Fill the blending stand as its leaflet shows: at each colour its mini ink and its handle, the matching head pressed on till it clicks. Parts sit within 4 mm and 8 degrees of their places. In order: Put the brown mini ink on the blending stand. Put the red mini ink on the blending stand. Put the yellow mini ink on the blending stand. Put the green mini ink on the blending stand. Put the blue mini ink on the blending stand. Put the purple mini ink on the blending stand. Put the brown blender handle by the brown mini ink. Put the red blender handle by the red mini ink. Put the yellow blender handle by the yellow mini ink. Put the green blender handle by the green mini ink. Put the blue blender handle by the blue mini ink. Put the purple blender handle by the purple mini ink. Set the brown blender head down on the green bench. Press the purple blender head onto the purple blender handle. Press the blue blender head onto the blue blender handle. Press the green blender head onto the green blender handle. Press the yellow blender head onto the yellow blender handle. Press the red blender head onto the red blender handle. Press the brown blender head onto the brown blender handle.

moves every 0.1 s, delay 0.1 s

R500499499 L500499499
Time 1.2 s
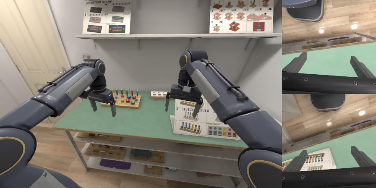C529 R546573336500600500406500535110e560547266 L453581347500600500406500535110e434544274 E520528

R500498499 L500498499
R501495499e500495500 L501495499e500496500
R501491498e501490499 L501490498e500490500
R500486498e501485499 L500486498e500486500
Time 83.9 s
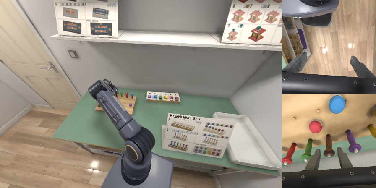C546 R433682431516589544406500533040e446589342 L410628211500600500461500408110e461538159 E433546

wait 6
R500499499
hold
hold
hold
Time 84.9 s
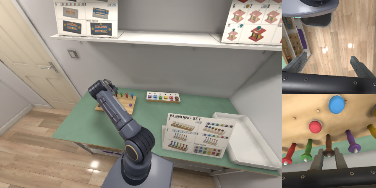C546 R433682431516589544406500533026e446589342 L410628211500600500461500408110e461538159 E433546

R500488499
R500476499
R500460499
R502451499
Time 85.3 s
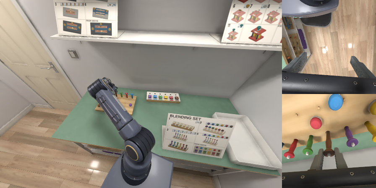C546 R433673431516589544406500533026e447583340 L410628211500600500461500408110e461538159 E433546

R506447499
R514452499
R530465500
R547481500
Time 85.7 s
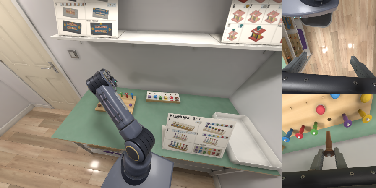C546 R439654431515589544406500533026e454571337 L410628211500600500461500408110e461538159 E433546

R555491500
R557493500
R557495500
R556496499
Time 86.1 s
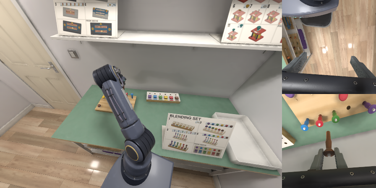C546 R462651431515589544406500533026e465562338 L410628211500600500461500408110e460538159 E433546

R557496499
R557497500
R556498500500501500500
R556498500
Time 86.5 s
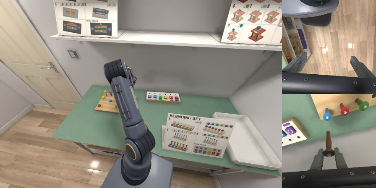C546 R487650432516589544406500534026e478557339 L410628211500600500461500408110e460538159 E433546

R555497500
R557498499
R555498499501500500500
R555499499
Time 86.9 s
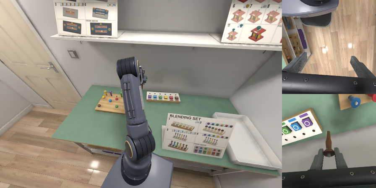C546 R510650432516588544406500534026e490555341 L410628211500600500461500408110e460538159 E433546

R556499499
R556499500
R556500500
R556501500
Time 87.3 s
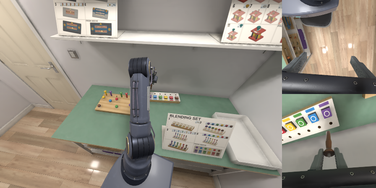C546 R534650432516588544406500534026e503557344 L410628211500600500461500408110e460538159 E433546

R555502499
R555502499
R556504499
R555505499
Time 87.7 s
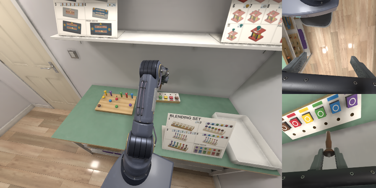C546 R557652433516588544406500534026e515562346 L410628211500600500461500408110e460538159 E433546

R554507499
R556509499
R553512500
R552516500
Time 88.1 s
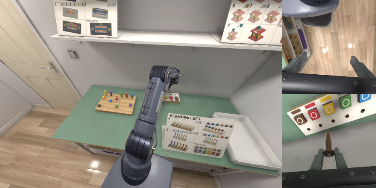C546 R580656433516588544406500534026e528572350 L410627211500600500461500408110e460538159 E433546

R548523499
R540528499
R527528499
R513523500
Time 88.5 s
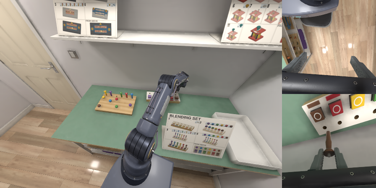C546 R597668433515588544406500534026e540587352 L410627210500600500461500408110e459538159 E433546

R503512500
R500504499
hold
hold
R500499499
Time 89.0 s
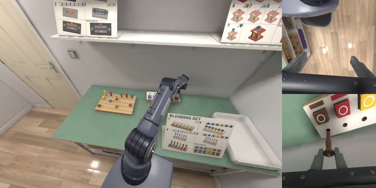C546 R599671433516588544406500534026e541590352 L410627210500600500461500408110e460538159 E433546

hold
R500501499
R499503499
R499504499
R499504499
R500504499
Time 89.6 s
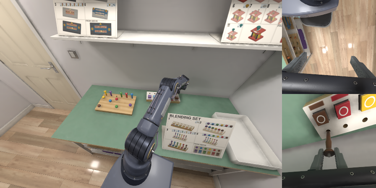C546 R598673433516588544406500534026e541591353 L410627211500600500461500408110e460538159 E433546

R500504499
R500504499
R499504499
R499504499
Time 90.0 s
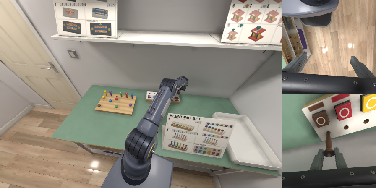C546 R599675433516588544406500534026e542592353 L410627211500600500461500408110e460538159 E433546

R499504499
R500504499
R500504499
R500504499
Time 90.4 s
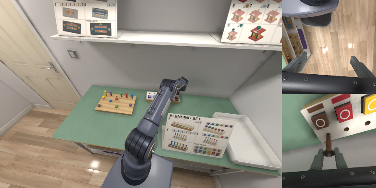C546 R599677433516588544406500534026e542594353 L410627210500600500461500408110e460538159 E433546

R500504499
R500504499
R500504499
R499504499
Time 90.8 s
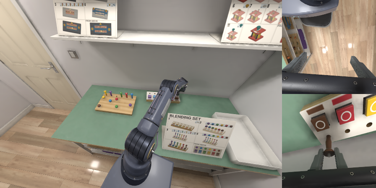C546 R599680433516588544406500534026e542595353 L410627210500600500461500408110e460538159 E433546

R499504499
hold
hold
hold
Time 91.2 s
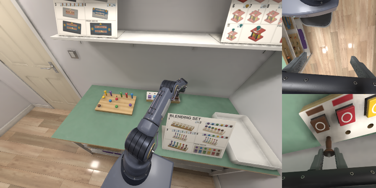C546 R599680433516588545406500534026e543596354 L410628211500600500461500408110e460538159 E433546

R500499499500500500500
hold
hold
hold
R500499499500500500516
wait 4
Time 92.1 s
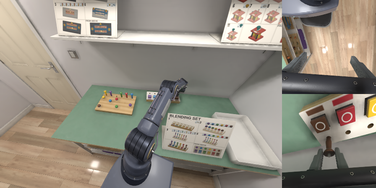C546 R599680433516588544406500534042e543596353 L410627211500600500461500408110e460538159 E433546

hold
hold
hold
hold
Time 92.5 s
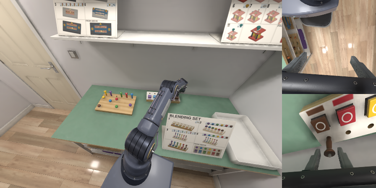C546 R599680433516588544406500534042e543596353 L410627210500600500461500408110e460538159 E433546

R499499499
R498499499
hold
hold
hold
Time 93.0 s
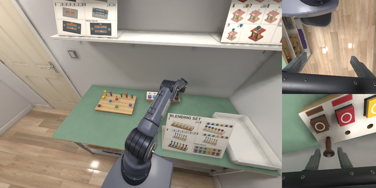C546 R598680433516588544406500534042e542595354 L410627211500600500461500408110e460538159 E433546

R500490499
R498480499
R492470498
R482467498
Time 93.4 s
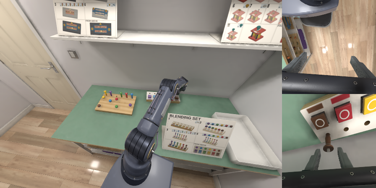C546 R597674433516588544406500534042e541590353 L410627210500600500461500408110e460538159 E433546

R466476497499498500500
R452490496498497501500
R444497495498497501500
R445498495498497500500
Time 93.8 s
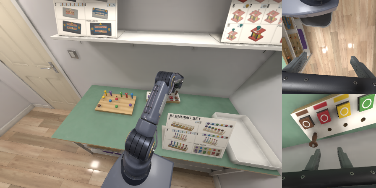C546 R579667432514589544405500531042e530576351 L410628211500600500461500408110e460538159 E433546

R444498495498497500500
R444498495498497501500
R446499495498497501500
R445499495498497501500
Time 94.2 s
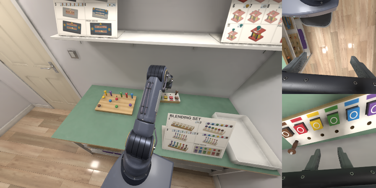C546 R556667430512590542404500527042e519567350 L410628211500600500461500408110e460538159 E433546

R445499495498497500500
R445499495498497500500
R445499495498497501500
R445499495499497501500
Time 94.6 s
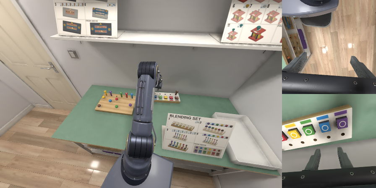C546 R532667428509591540403500523042e507563349 L410628211500600500461500408110e460538159 E433546

R445499495499497501500
R446500495498497500500
R445500495498497500500
R444501495498497500500
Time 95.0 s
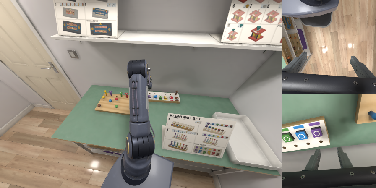C546 R509667427507592538402500518042e494560347 L410628211500600500461500408110e460538159 E433546

R445501494498497501500
R445501494498496501500
R447502495499497500500
R446503495499497500500
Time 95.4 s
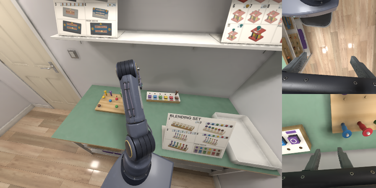C546 R485668425505593536401500514042e482561345 L410628211500600500461500408110e460538159 E433546

R446505495498497500500
R449507495498497500500
R460510496
R476510497500498501500
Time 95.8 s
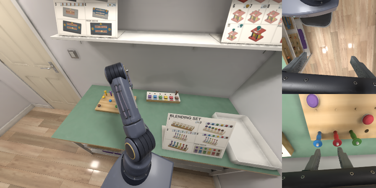C546 R465672423504594534400501510042e470565344 L410628211500600500461500408110e460538159 E433546

R489506498
hold
R500499499500500500500
hold
R500500500
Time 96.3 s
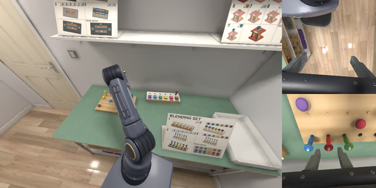C546 R462673423503594534400500509042e468567344 L410628211500600500461500408110e460538159 E433546

R501504502
R502510504
R502514506
R502516506
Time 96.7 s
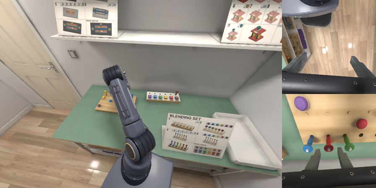C546 R462677424503594534400500509042e468570347 L410628211500600500461500408110e460538159 E433546

R502513505
R501509503
R500504501
hold
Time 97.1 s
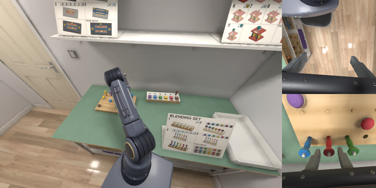C546 R462682426503594534400500509042e468574349 L410628211500600500461500408110e460538159 E433546

hold
R501498499500500500474
hold
hold
hold
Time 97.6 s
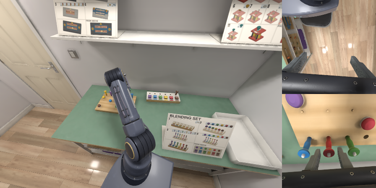C546 R462682426503594534400500509038e468574349 L410628211500600500461500408110e460538159 E433546

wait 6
R501499499
hold
hold
R501488499
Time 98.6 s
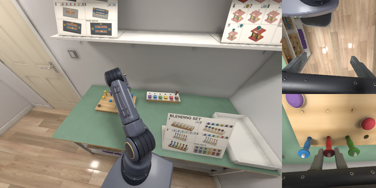C546 R462682426503594534400500509026e468574349 L410628211500600500461500408110e460538159 E433546

R501475499
R501459499
R502449499
R508446499
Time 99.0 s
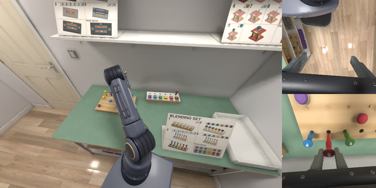C546 R463667426503594534400500509026e471565344 L410628211500600500461500408110e460538159 E433546

R516451500
R534466501
R549481503
R557491503
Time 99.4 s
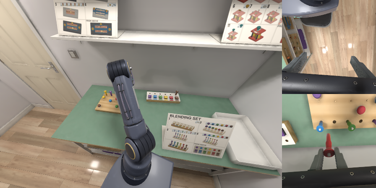C546 R476652427503594534400500509026e480557340 L410628211500600500461500408110e460538159 E433546

R558494503
R556495503
R558496503
R558497502
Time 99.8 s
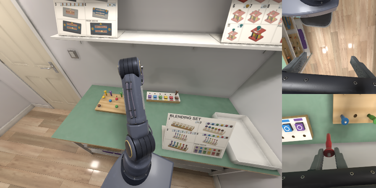C546 R500650429503594534400500509026e492556342 L410628211500600500461500408110e460538159 E433546

R557498502
R559498503
R558498503
R557500502
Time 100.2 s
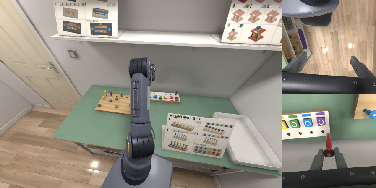C546 R524650431503594534400500509026e503558345 L410628211500600500461500408110e460538159 E433546

R556501502
R558502503
R557503503501500501500
R557506502
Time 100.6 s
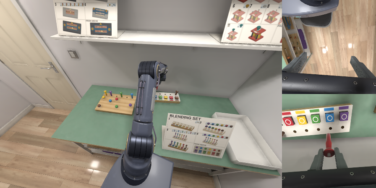C546 R548651432503594534400500508026e514564349 L410628211500600500461500408110e460538159 E433546

R556508502
R555512502
R553517502
R547525502
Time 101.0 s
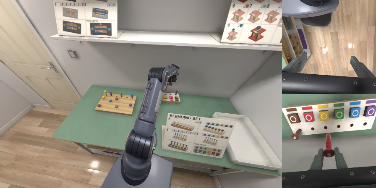C546 R572657434502594534400499508026e527577353 L410627211500600500461500408110e460538159 E433546

R540532502
R526533501
R512525500
R503513500
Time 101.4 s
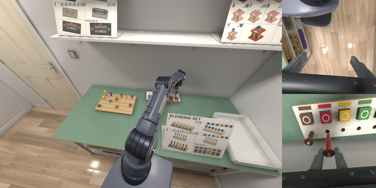C546 R584670434502594534400499508026e536591356 L410627210500600500461500408110e460538159 E433546

hold
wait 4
R499499499
hold
R499499499
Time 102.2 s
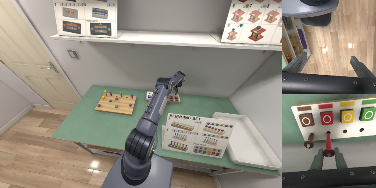C546 R584671435502594534400499509026e536592356 L410627210500600500461500408110e460538159 E433546

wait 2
R499500499
R499502499500500499500
R499503498
R499504498
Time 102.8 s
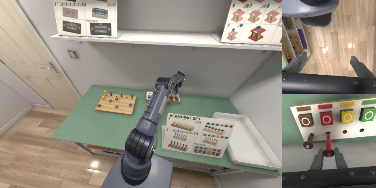C546 R584672434503594534400500509026e536592356 L410627210500600500461500408110e460538159 E433546

R500504499
R500505499
R500504499
R499504499
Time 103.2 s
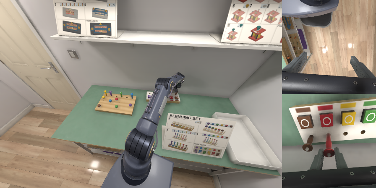C546 R584675434503594534400500509026e536593356 L410627210500600500461500408110e460538159 E433546

R499504499
R500504499
R500504499
R500504499
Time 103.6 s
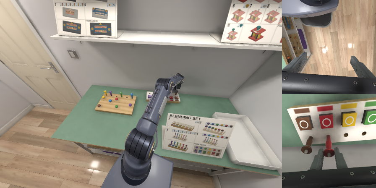C546 R584677434503594534400500509026e536594357 L410627210500600500461500408110e460538159 E433546

R500504499
R500504499
R500504499
R500504499
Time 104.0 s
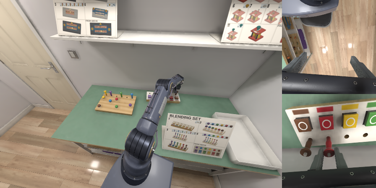C546 R584679434503594534400500509026e536596357 L410627210500600500461500408110e460538159 E433546

R500504499
R500504499
hold
R499502499
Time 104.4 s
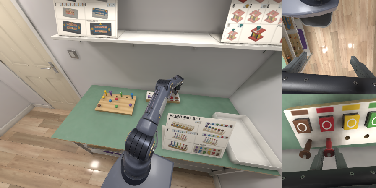C546 R584681435503594534400500509026e537597357 L410628211500600500461500408110e460538159 E433546

hold
hold
R500499499
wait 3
R500499499500500500516
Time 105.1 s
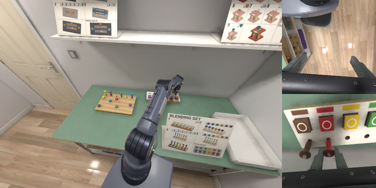C546 R584680434503594534400500509026e537596357 L410627211500600500461500408110e460538159 E433546

hold
hold
hold
hold
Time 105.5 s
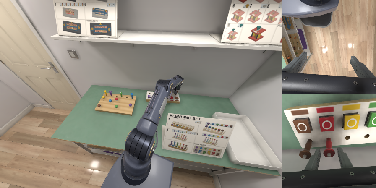C546 R584680434503594534400500509042e537597357 L410627210500600500461500408110e460538159 E433546

R499499499
hold
hold
R500489499
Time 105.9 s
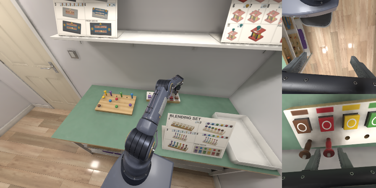C546 R584681434503594534400500509042e537597357 L410627210500600500461500408110e460538159 E433546

R498479499
R490471499
R478470498
R462480498501499500500
